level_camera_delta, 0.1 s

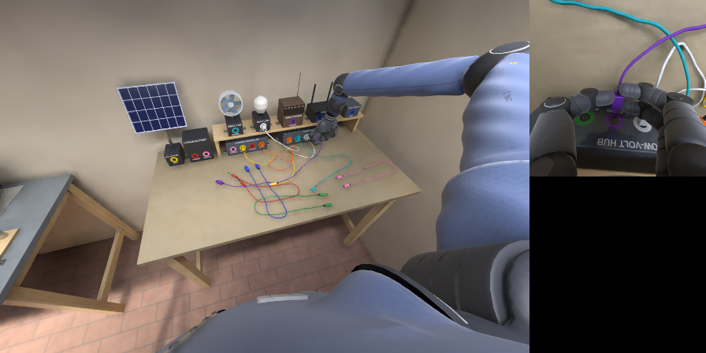R 323 670 851, -5 98 17, -94 1 -34, 8, tips 0 -16 159, 15 11 159, -15 16 160. Base. Head -15 49. Camera 1561, 0 76 65, 100 0 0

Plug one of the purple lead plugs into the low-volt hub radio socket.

R499500502500499501492t500520487i500487493m500482491 B500500500
